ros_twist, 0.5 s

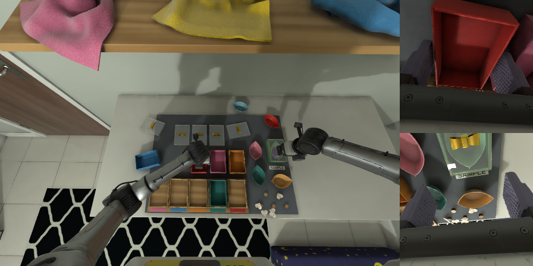R 388 -394 132, 0 0 -100, 0 -100 0, 94. L 370 4 44, 0 0 -100, -1 -100 0, 84. Base. Head 0 69. Camera 216 0 823, 36 0 -93, 0 -100 0

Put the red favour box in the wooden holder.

right_twist: {linear: {x: 0.000, y: 0.000, z: 0.000}, angular: {x: 0.00, y: 0.00, z: 0.00}}
right_gripper: {position: 0.094}
left_twist: {linear: {x: 0.000, y: 0.000, z: -0.001}, angular: {x: 0.00, y: 0.00, z: 0.00}}
left_gripper: {position: 0.073}
cmd_vel: {linear: {x: 0.000, y: 0.000}, angular: {z: 0.000}}
head: {pan: 0.00, tilt: 0.00}
